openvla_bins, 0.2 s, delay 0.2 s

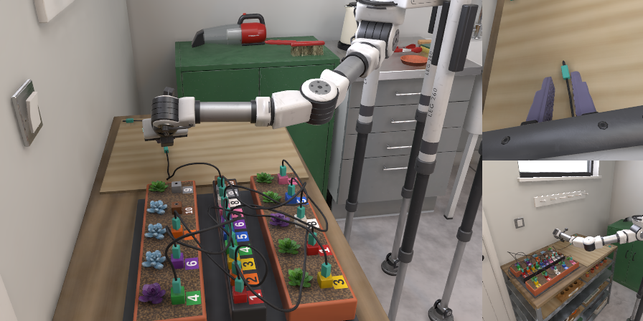R -213 -62 1228, -17 22 96, 97 -12 20, 24. Base. Camera 609, -1 -87 -48

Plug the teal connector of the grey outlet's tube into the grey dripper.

128 128 129 128 128 128 55 128 128 128
